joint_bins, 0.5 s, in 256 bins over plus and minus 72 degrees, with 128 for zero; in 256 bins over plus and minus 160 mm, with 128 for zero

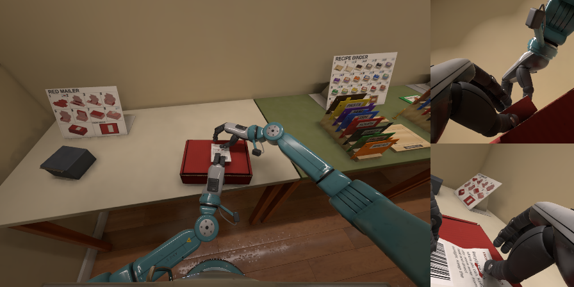R joints 48 23 -47 74 96 -40 -41, 567 -16 100, 6 58 -82, 56 66 50, 23, tips 17 27 124, 21 65 125, 4 65 125. L joints 10 8 -57 96 -98 -49 103, 463 -24 102, 89 -18 -42, -42 0 -91, 15, tips 16 -31 125, 21 -61 125, 5 -61 125. Torso joints 332. Base. Head 0 48. Camera 137 0 566, 67 0 -74, 0 -100 0

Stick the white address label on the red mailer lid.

128 128 128 128 128 128 128 101 127 128 129 128 128 128 128 128 128 122 130 125 134 125 125 126 36 128 127 128 128 128 128 128 128 128 128 128 128 128 128 128
